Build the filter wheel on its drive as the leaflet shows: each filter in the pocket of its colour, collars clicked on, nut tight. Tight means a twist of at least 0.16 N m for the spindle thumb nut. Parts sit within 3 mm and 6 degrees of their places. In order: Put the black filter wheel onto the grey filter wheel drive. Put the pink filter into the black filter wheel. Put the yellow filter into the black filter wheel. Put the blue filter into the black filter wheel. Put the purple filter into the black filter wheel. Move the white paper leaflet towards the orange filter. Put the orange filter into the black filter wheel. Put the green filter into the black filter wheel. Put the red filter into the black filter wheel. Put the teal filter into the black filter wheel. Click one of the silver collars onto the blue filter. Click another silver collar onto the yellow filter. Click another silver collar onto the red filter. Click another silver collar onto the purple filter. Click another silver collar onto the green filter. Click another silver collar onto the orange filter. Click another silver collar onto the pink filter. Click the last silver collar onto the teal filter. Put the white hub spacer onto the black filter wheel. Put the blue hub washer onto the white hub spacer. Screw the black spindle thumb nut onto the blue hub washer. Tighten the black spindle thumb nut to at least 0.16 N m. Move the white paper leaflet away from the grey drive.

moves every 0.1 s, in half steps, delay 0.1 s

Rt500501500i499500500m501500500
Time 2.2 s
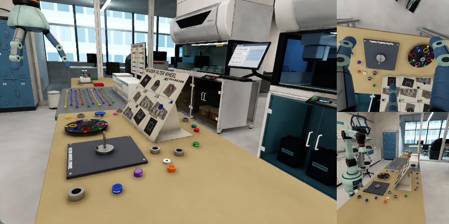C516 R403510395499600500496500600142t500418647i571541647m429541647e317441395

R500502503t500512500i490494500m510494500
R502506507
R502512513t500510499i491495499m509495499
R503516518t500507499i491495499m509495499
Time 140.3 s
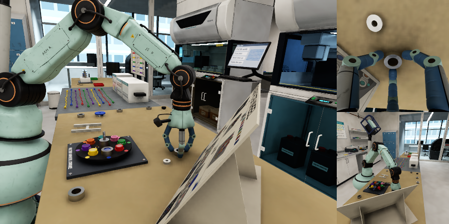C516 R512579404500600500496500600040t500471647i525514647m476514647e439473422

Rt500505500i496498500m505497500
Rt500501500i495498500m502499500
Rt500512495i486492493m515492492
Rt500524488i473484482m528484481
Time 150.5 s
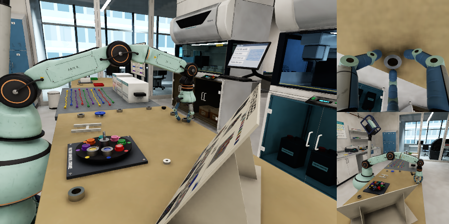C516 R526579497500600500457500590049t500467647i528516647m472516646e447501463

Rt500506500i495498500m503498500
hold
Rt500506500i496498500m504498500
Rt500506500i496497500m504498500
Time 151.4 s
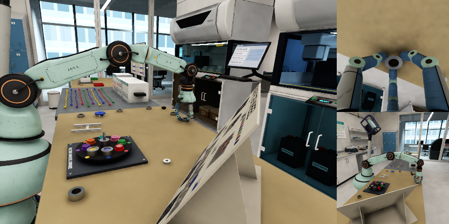C516 R526579497500600500457500590033t500478647i522513647m478513647e447501463

Rt500524487i471483481m527484482
R500498500i473484483m526485484
R500484497
R497470492t500521489i474483483
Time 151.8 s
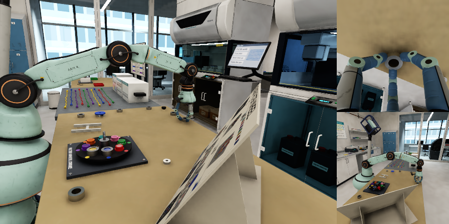C516 R526579497500600500457500590029t500480646i520513646m480512645e447501463

R483464471500498500500
R467466447
R454474428500498500500t500523488i472482482m527485483
R448482417500498500500t500526486i469480478m530483480
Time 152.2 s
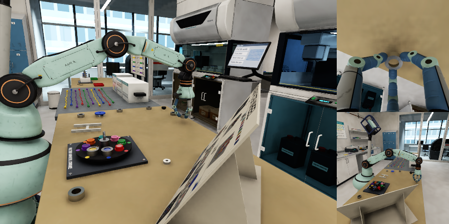C516 R522572490500600500456500590029t500480646i520512646m480512646e443489460

R445488414500496500500t500528483i466478474m533482476
R446490413499496502500t500529482i464478472m535481474
R446490413499496502500
R446490413499496502500
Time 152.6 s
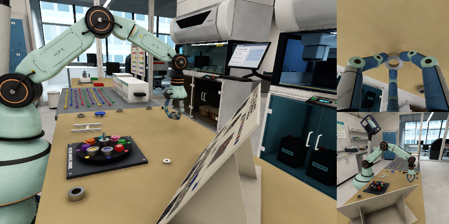C516 R510569472501600500454500589028t500480646i521511646m480512645e433471451

R446490413499496502500
R446490416499494502500
R446492413
R446492413499496502500
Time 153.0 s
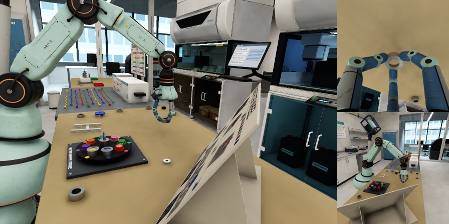C516 R498567453501600500451500587028t500481645i521511646m480513645e423460443

R448490414499496502500
R448490414499496502500
R446490413499494502500
R446490413
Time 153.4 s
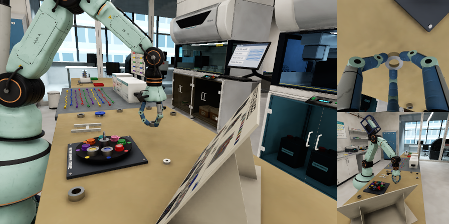C516 R486565433500600501448500586028t500481645i521511646m480513645e414453436

R446492413499496502500
R446492413497496500500t500528483i463480472m534479474
R448492414497496500500
R448494417499496502500
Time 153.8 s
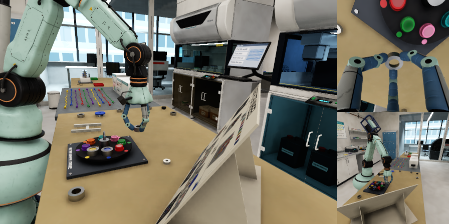C516 R474563414501600501445500584028t500481645i520511646m480512645e406448431

R454502425
R460512436
R478522459m536481474
R490526481
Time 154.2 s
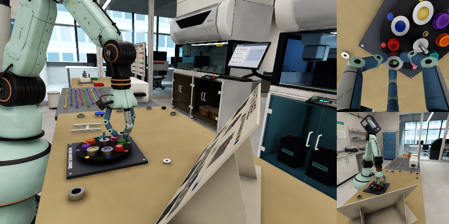C516 R463564398501600501444500583028t500481645i520512646m479511645e402447428

R497518495t500526486i466480476m534483477
Rt500520490i472484483m527486484
Rt500519490
Ri472485483m526486484
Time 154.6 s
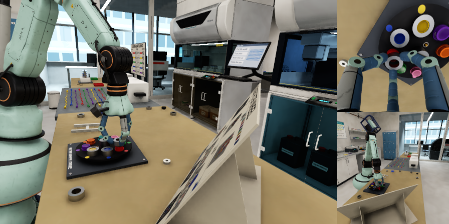C516 R462567395500600500444500583029t500480646i520512646m480512646e404448426

hold
R503504497
R502508494
R501512496
